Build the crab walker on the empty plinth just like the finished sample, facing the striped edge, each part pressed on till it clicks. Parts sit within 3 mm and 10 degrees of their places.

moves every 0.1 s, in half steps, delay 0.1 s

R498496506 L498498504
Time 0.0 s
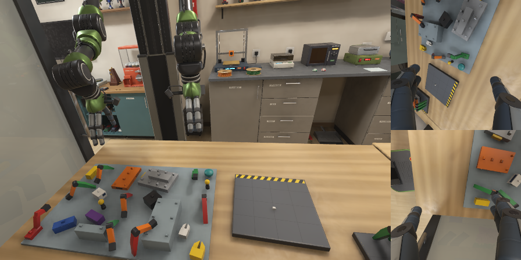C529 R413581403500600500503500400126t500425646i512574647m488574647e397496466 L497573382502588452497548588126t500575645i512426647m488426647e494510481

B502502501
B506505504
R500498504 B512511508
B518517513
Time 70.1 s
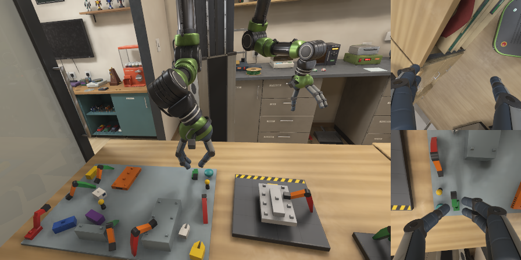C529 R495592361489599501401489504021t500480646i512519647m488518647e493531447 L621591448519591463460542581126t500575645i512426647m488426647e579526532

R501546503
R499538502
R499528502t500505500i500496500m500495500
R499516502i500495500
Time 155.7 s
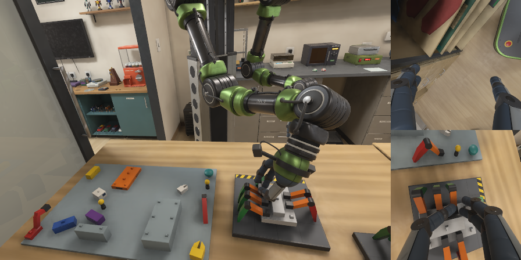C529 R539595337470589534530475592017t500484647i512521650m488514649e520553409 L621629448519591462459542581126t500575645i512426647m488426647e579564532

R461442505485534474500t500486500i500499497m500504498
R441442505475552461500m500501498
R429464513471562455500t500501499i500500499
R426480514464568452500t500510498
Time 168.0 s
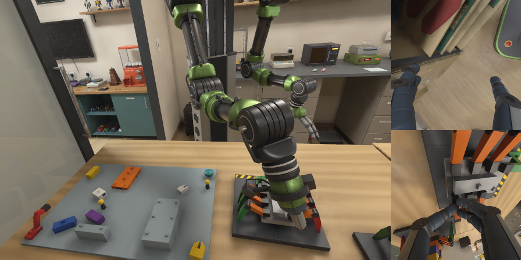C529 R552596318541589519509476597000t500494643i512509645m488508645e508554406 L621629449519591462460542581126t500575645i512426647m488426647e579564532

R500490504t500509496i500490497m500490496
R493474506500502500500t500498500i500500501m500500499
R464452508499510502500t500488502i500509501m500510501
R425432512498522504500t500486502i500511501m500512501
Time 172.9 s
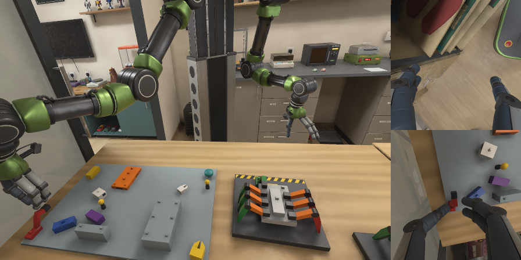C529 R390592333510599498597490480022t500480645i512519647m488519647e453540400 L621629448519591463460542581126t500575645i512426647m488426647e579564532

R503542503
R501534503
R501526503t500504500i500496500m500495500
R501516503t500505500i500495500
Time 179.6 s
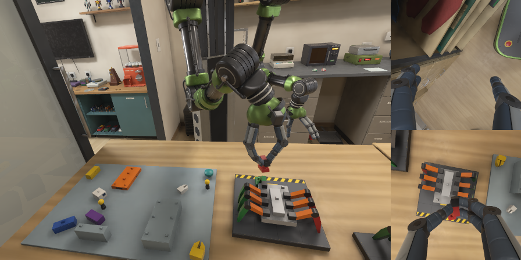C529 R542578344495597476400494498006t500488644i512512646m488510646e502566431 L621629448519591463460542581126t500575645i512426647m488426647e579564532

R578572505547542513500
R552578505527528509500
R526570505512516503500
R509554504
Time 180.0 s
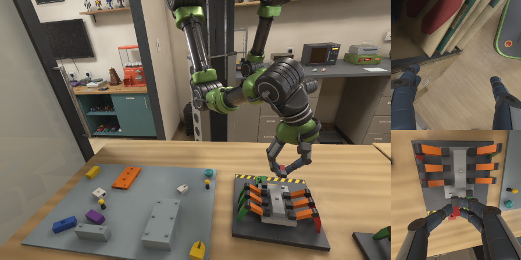C529 R554590345486599502402486517006t500488644i512512646m488510646e510561420 L621629448519591463460542581126t500575645i512426647m488426647e579564532

R501534503
R499520502
hold
hold
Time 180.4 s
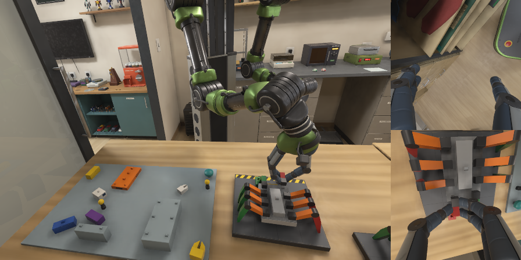C529 R555595345486599504403486519006t500488644i512512646m488510646e510561422 L621629448519591462460542581126t500575645i512426647m488426647e579564532

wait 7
R497500501
hold
hold
R499502497
R500504496502500501500
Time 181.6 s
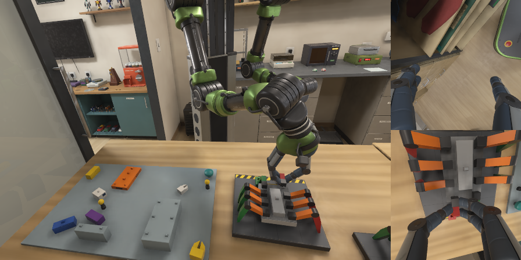C529 R555596345486599504403486519006t500488644i512512646m488510646e510561422 L621629448519591462460542581126t500575645i512426647m488426647e579564532

R500506496
R501506498
R499508502
R498508504
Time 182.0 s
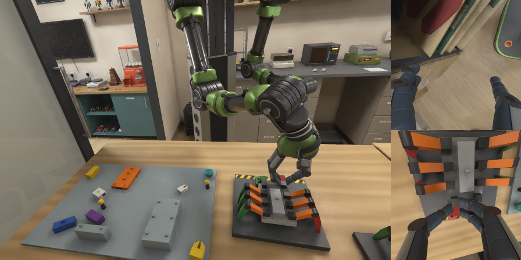C529 R555597344486599504403485519006t500488644i512512646m488510646e510561421 L621629448519591463460542581126t500575645i512426647m488426647e579564532

R498508504
R498508504
R498510504
Rt500528484i500471483m500472483
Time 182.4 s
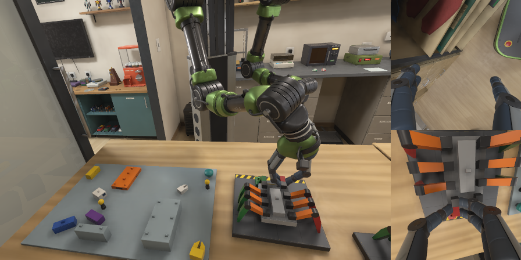C529 R555598344486599504403486519006t500488644i512512646m488510646e510561421 L621629448519591462460542581126t500575645i512426647m488426647e579564532

hold
hold
R499504502
R499502502
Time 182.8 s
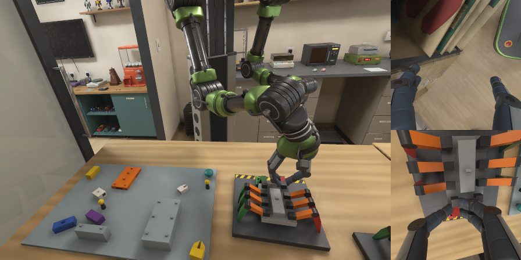C529 R555598344486599504403486519006t500488644i512511646m488510646e510561421 L621629448519591462460542581126t500575645i512426647m488426647e579564532

R500502504
hold
hold
R498504506
R496504505
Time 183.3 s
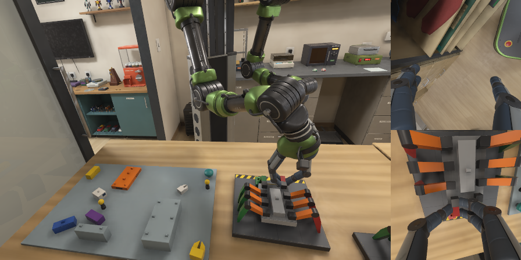C529 R555598344486599504403486519006t500488644i512511646m488510646e510561421 L621629448519591462460542581126t500575645i512426647m488426647e579564532

R494504504
R495504502
R496504500
R498504499
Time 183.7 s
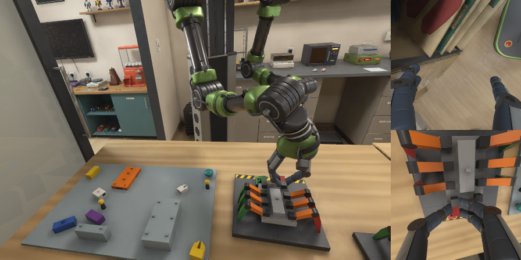C529 R555598344486599504403486519006t500488644i512511646m488510646e510561421 L621629448519591462459542581126t500575645i512426647m488426647e579564532

R501506498
hold
R502506501
R502506505
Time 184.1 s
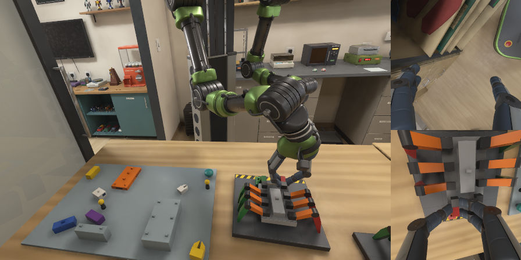C529 R555598344486599504403486519006t500488644i512511646m488510646e510561421 L621629448519591462460542581126t500575645i512426647m488426647e579564532

hold
R499506506
R497508503
hold
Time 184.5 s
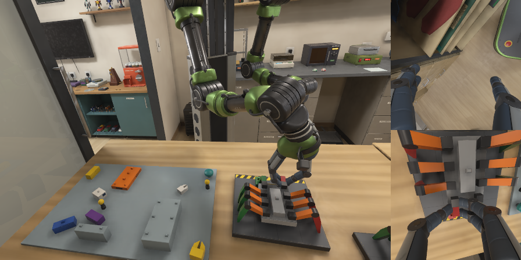C529 R555598344486599504403486519006t500488644i512511646m488510646e510561421 L621629448519591462460542581126t500575645i512426647m488426647e579564532

hold
hold
R498506504
R497502503
hold
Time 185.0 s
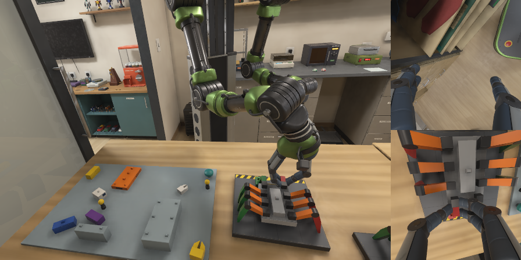C529 R555598344486599504403486519006t500488644i512511646m488510646e510561421 L621629448519591462459542581126t500575645i512426647m488426647e579564532

R495502502
R496504500
R498504499
R500504500
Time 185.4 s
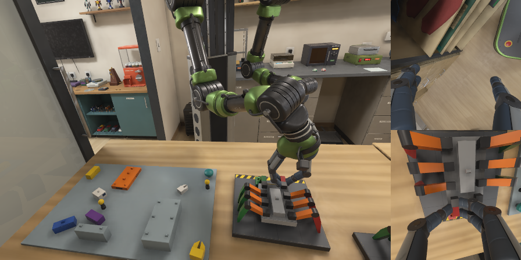C529 R555598344486599504403486519006t500488644i512511646m488510646e510561421 L621629448519591462459542581126t500575645i512426647m488426647e579564532

R501504503
R502504505
R501504507
R499506508
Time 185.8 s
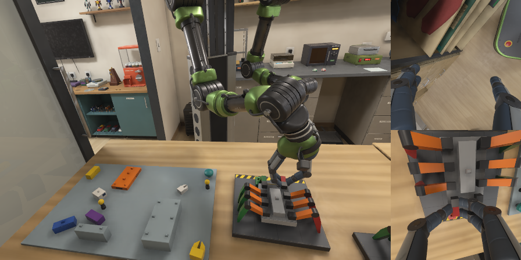C529 R555598344486599504403486519006t500488644i512511646m488510646e510561421 L621629448519591462460542581126t500575645i512426647m488426647e579564532

R497506507
R495506507
R494506504
R493506501
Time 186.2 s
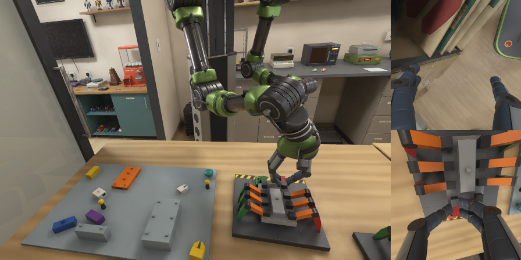C529 R555598345486599504403486519006t500488644i512511646m488510646e510561421 L621629448519591462460542581126t500575645i512426647m488426647e579564532

R496506500
hold
R499508502
hold
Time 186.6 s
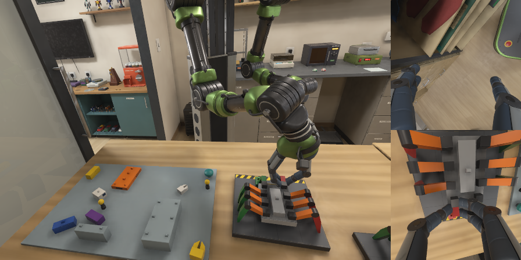C529 R555598344486599504403486519006t500488644i512511645m488510646e510561421 L621629448519591462459542581126t500575645i512426647m488426647e579564532

hold
hold
R497500501
R497494501
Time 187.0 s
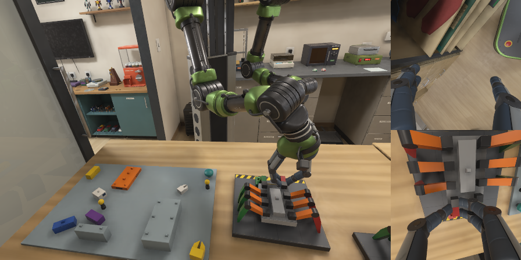C529 R555598344486599504403486519006t500488644i512511645m488510646e510561421 L621629448519591462460542581126t500575645i512426647m488426647e579564532

R497492501505500498500
R496492500510502496500
hold
hold
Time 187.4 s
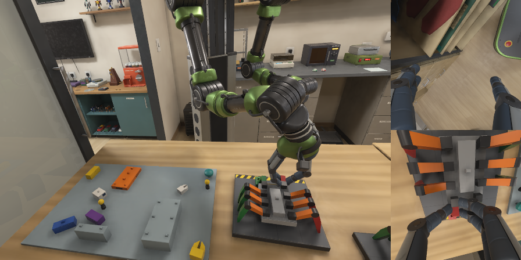C529 R555597344487599507403486519006t500488644i512511646m488510646e510561420 L621629448519591463460542581126t500575645i512426647m488426647e579564532

R498496504503500499500
hold
hold
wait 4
R501498503494500498500
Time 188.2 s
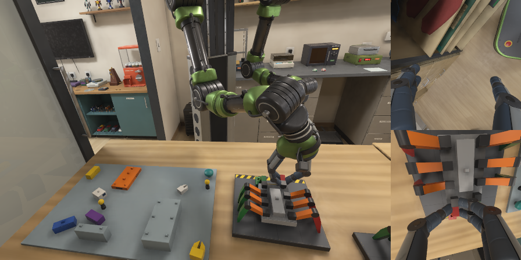C529 R555597344488599509403486519006t500488644i512511646m488510646e510560419 L621629448519591462460542581126t500575645i512426647m488426647e579564532

R501498503491500496500
R501502503
R500504504
R500506504
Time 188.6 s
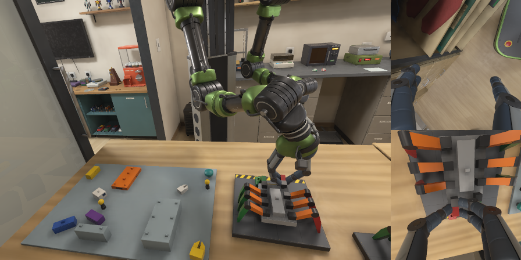C529 R555597344489599505403489519006t500488644i512511646m488510646e509561421 L621629448519591462460542581126t500575645i512426647m488426647e579564532

R500508504
R499508502
R499508502
R499506502
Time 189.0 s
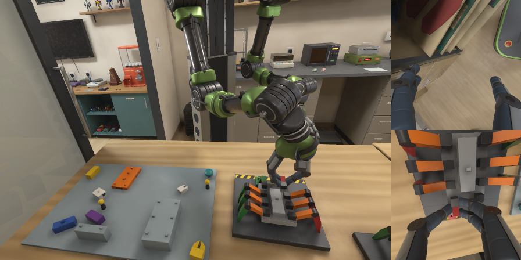C529 R555598345490599505402489519006t500488644i512511646m488510646e509562422 L621629448519591463460542581126t500575645i512426647m488426647e579564532

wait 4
Rt500515493i500485493m500485493
Rt500499500i500499500m500499500
R500498500t500498500i500501500m500501500
Rt500497500i500502500m500502500
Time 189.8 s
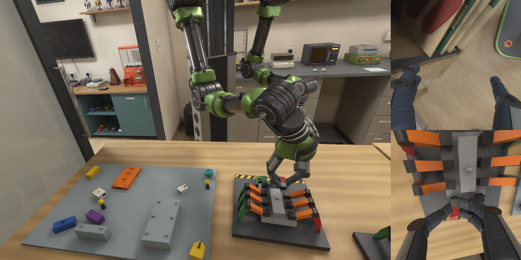C529 R555599345490599505402489519007t500487644i512512646m488510646e509562422 L621629448519591462460542581126t500575645i512426647m488426647e579564532

R502498501t500497500i500503499m500503499
R502496501t500497500
R500490500503500499500i500502500m500502500
R499484497504500500500t500501500
